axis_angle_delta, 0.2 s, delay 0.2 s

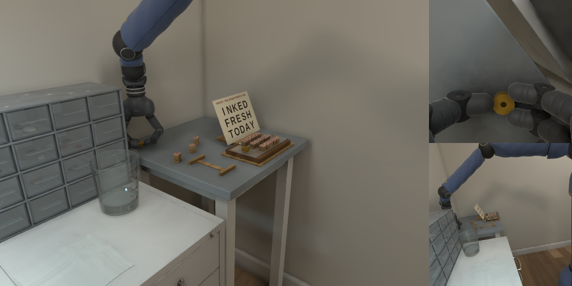R 311 -1128 10, -1 -1 -100, 97 -24 -1, 14, tips 0 -19 157, 15 17 159, -15 18 159. Base. Camera 445 -89 409, -34 -87 -36, -93 37 -1

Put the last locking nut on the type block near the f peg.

position: -6.0 7.1 2.9; rotation: -0.15 -0.01 -0.99 4.2; gripper: 0.0; thumb: 0.0 0.3 -0.1; index: 0.0 -0.2 -0.1; middle: 0.0 -0.4 -0.1
base: 0.0 0.0 0.1
